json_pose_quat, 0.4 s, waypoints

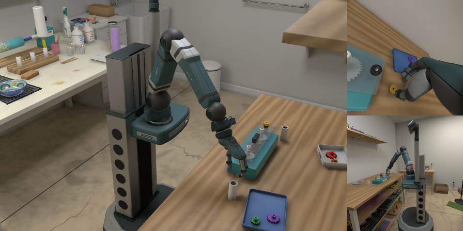R 533 -222 76, 0 0 -100, 89 -45 0, 40, tips 15 20 124, 24 74 125, 7 75 125. Base. Camera 861 -1313 925, -42 77 -48, 88 48 0
{"arm": {"position": [0.533, -0.222, 0.076], "rotation": [0.001, -0.851, -0.524, 0.001], "gripper": 0.040, "thumb": [0.015, 0.020, 0.124], "index": [0.024, 0.074, 0.125], "middle": [0.007, 0.075, 0.125]}, "base": [0.000, 0.000, 0.000]}

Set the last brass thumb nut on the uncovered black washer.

{"arm": {"position": [0.532, -0.224, 0.039], "rotation": [-0.002, -0.853, -0.522, 0.000], "thumb": [0.015, 0.019, 0.124], "index": [0.024, 0.075, 0.126]}}
